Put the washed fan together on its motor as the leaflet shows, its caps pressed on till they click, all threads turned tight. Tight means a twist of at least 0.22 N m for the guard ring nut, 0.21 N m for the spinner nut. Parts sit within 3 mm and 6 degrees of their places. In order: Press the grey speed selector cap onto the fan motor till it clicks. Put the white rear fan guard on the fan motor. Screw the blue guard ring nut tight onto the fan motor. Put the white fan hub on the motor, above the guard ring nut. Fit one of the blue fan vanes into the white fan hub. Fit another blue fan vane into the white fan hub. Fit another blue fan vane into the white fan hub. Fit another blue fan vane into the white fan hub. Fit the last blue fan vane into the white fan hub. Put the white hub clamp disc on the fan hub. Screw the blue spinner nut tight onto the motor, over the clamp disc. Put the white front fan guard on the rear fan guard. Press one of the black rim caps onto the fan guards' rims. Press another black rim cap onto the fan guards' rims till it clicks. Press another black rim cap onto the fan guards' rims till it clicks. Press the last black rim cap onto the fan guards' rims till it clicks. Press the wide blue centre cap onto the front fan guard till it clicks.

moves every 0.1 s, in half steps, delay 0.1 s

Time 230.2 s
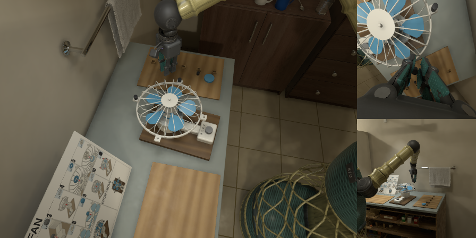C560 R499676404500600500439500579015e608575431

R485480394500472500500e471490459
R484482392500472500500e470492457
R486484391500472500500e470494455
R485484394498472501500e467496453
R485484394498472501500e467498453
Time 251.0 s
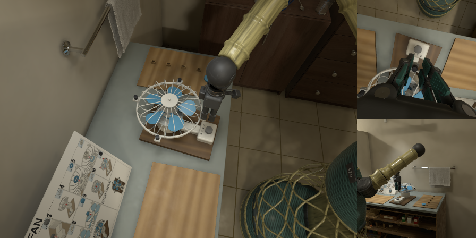C560 R540693367500600500471501404023e616584445

hold
hold
hold
R499500498
R499504498e497510503
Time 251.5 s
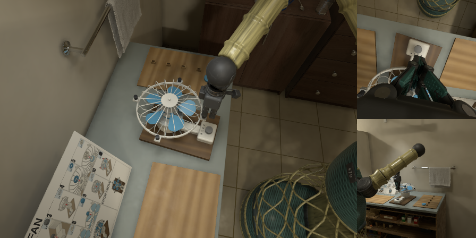C560 R540693367500600500471501404000e616584445

R500510500
R500512500
R500510500
R499514498
R500518500
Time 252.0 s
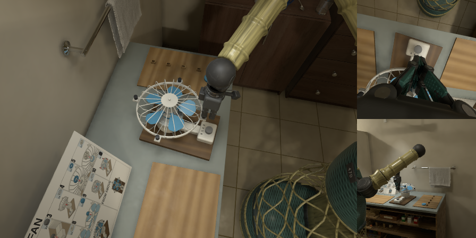C560 R540694367500600501471501404000e615585446

R500522500
R500526500
R500530500
R500534500
R500540500
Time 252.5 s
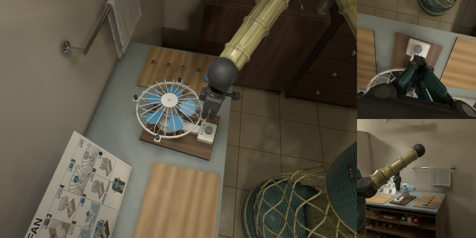C560 R540695367498600501470501404000e615585446

R496502501500500500500
R498502501499500496500
hold
R501504498
hold
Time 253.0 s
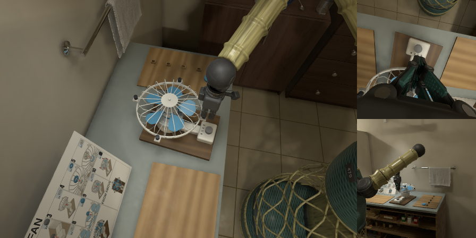C560 R539694367499600501470500404000e615585445

hold
R504484499
R504462501
R503436510499504498500e531482512
R504422522499512498540e543480518
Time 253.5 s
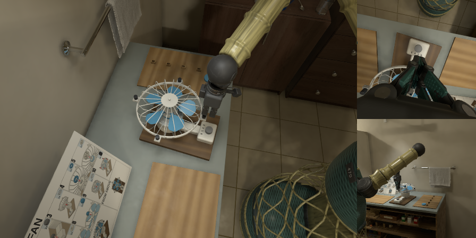C560 R540687368500600500469500405000e619582446

R507436552500528500540e557488531
R512464582500542500540
R515500598500548500540
R515528600500550500529
R515542598500550500500e548528542
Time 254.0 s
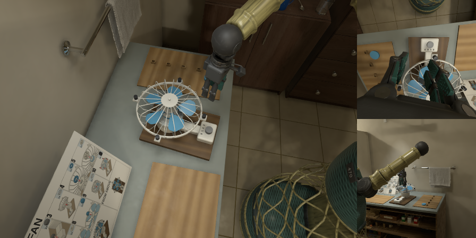C560 R543681389500600500437500422061e635582456

R514542596500550500500e546532541
R517544597502550499500e543530537
R517544597502548499500e541528534
R514544596502548499500e543530533
R514542596500548500500
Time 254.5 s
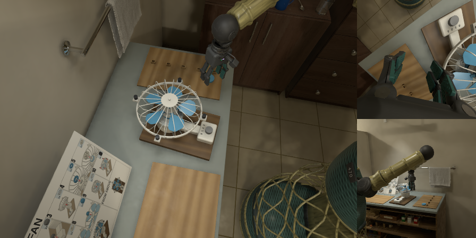C560 R547692416500600500409500459064e647591467

R514542596500550500500
R514546594502548499500
R514554588502544499500e525532522
R512566576502540499500e516538520
R508578554502528499500e498534513
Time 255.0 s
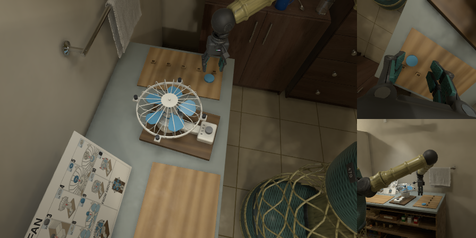C560 R551707441500600499400500502064e656601474

R503580530502516499500e485526507
R502564512
R502544501
R501520498501500502500
hold
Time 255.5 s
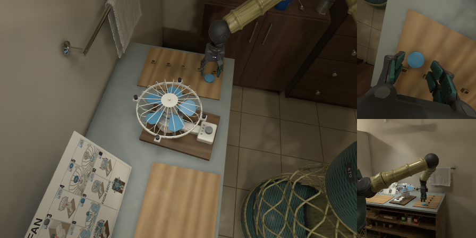C560 R551722445500600500400500509064e652605475

R499500498
hold
hold
hold
R502518499
R502538499
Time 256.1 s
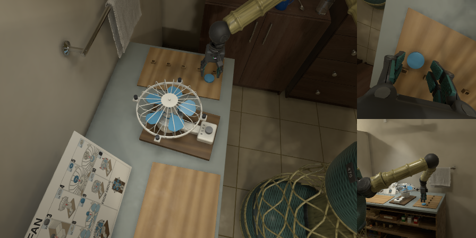C560 R551724445500600500400500509064e652606475

R502544499502502499500
R502538499e486514502
R502520499e495512504
hold
R499498498
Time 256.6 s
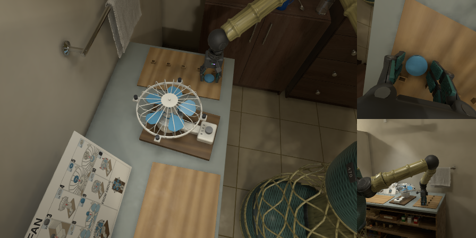C560 R552732445500600501400500510064e648608475

R499498498500500500460
R499498498500500500460
R499500498500500500460
R499500498500500500490
R499500498500500500490
R500500500500500500490
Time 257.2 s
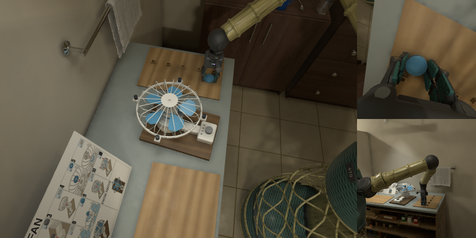C560 R552731445500600500400500510049e648608475

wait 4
R499478498
R499454496
R495428489e523478499
R490412482e520474496
R481404470
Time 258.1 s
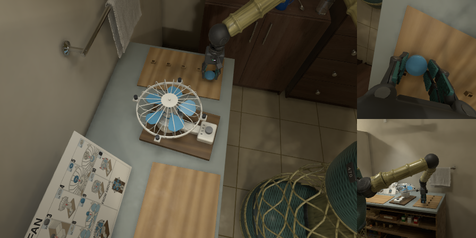C560 R551720444500600500400500510049e653604474

R469406459
R459412446
R453422435e461456466
R449430428e451460462
R446438424498502501500e447460457
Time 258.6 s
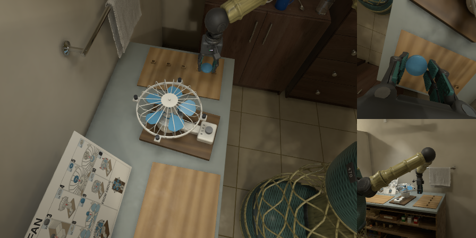C560 R541697430500600501400500510049e644591465

R443438423e444458452
R445438422e446462452
R446438424e448464451
R447438426e449466449
R444438425e448468447
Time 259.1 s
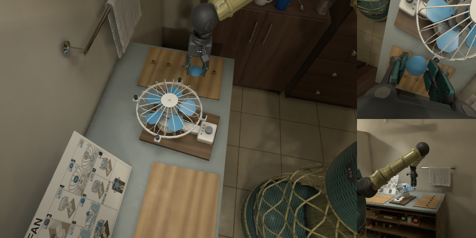C560 R526680410500600500401500511049e629580452

R445440422500502500500e450472444
R445440422e452474444
R446444424
R443466421
R443498423
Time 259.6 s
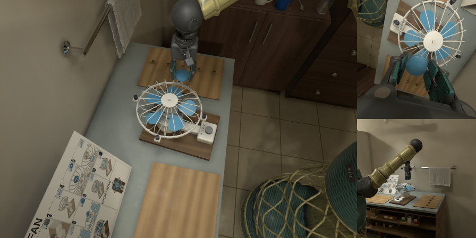C560 R511664389501600500401500512049e614573435

R458540444
R476570470499502502500e461528487
R493570490e474530504
R500552500
R502526501
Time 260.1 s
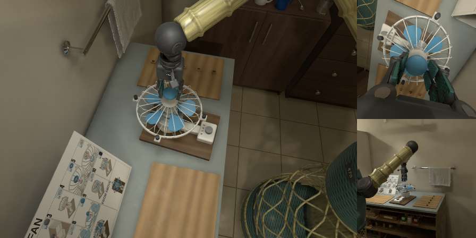C560 R503677379500600500401500513049e604578429

hold
hold
hold
hold
hold
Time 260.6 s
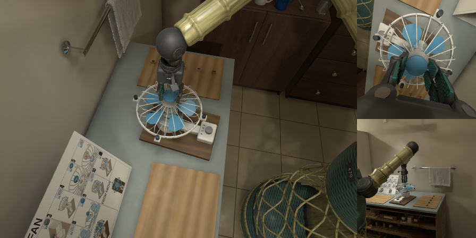C560 R503679379500600500401500513049e604578430

hold
hold
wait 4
R499504498
R498508499
R498510499
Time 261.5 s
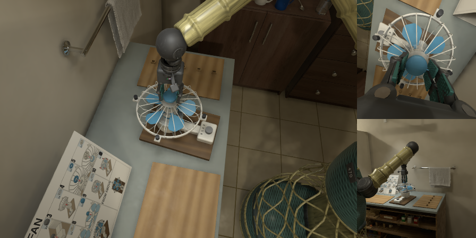C560 R503680379500600500401500513049e603579429

R498510499
R499510498502500499500
R500510500
R500510500
hold
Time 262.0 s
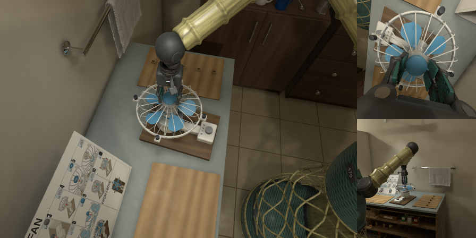C560 R502683379500600501401500513049e602579429

hold
hold
R501504498
R501508498
R499510498
R500514500
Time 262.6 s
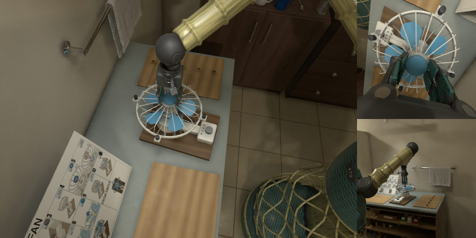C560 R502683378500600501401500513049e602579429

hold
hold
R500510500
R500508500
R500506500
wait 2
R499504498
R499502498
R499500498500500500511
hold
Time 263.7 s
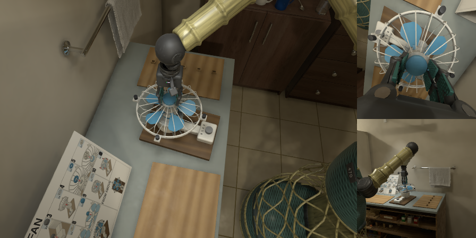C560 R502683378500600501401500513054e602579428

hold
hold
R500496500
R500492500
R499488498
R501488498
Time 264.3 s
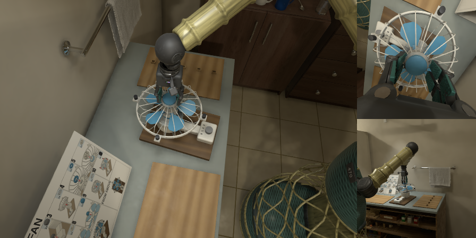C560 R502682378500600501401500513060e602579428

R502488499
hold
R499498502
R498500501500500500460
R500500500500500500460
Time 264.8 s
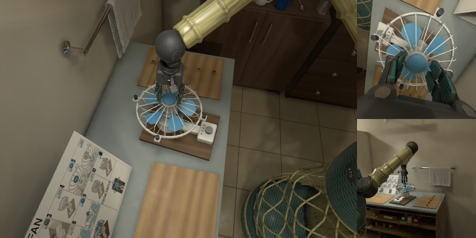C560 R502681379500600501401500513060e603578428

R502500499500500500460
R502500499500500500460
R499500498500500500479
hold
hold
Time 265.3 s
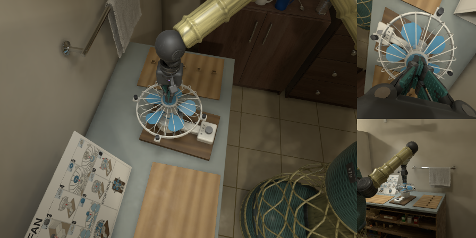C560 R502681379500600500401500512000e603578428

R502504499
R502508499e498510507
R500512500e498510507
R500512500
R500514500
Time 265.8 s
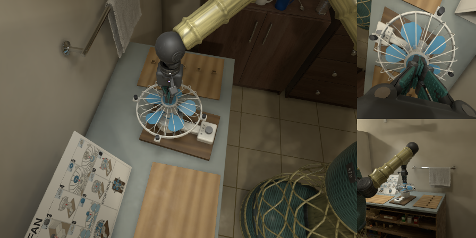C560 R502682379500600500401500513000e602579429

R500518500
R500522500
R500528500
R500530500
R500536500
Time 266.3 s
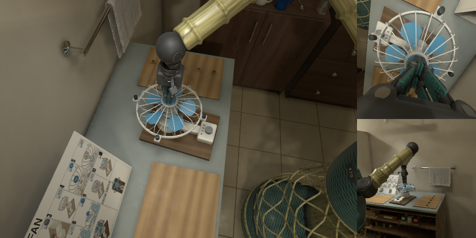C560 R502682379499600501401499513000e602579429

R500540500
R500546500
R496504501500500500500
R498504501499500498500
hold
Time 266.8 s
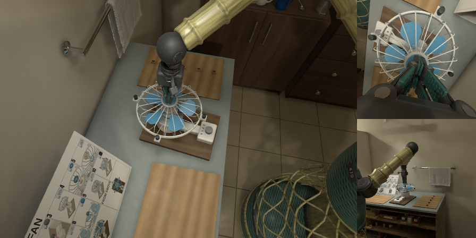C560 R502682379499600501401499513000e603579429

hold
hold
hold
R501488498499500498500
R503468497499500498540
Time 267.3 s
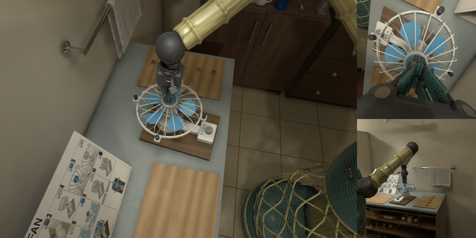C560 R502682379500600500401500513000e602579429

R511442495500500500540e522478504
R528428488500500500540e533470507
R552436478500500500540e544462508
R572450470500500500540e551460510
R576462467500500500540e552464512
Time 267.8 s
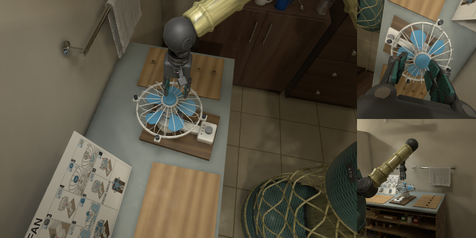C560 R513666375500600500401500513077e613570431

R570468469500500500536e545470510
R553476476
R537484485
R519494492
hold
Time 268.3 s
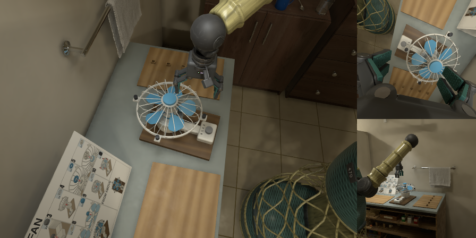C560 R525660369499600500401499513112e621564432

hold
R499500498
hold
hold
hold
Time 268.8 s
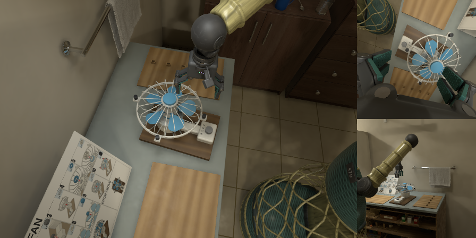C560 R525660369500600500401500513112e621564432

hold
hold
hold
hold
hold
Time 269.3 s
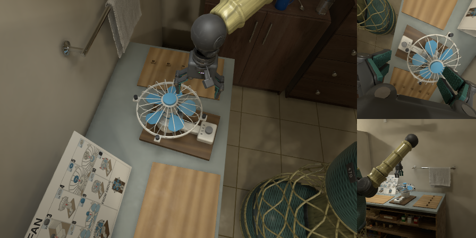C560 R525660369500600500401500513112e621564432

done
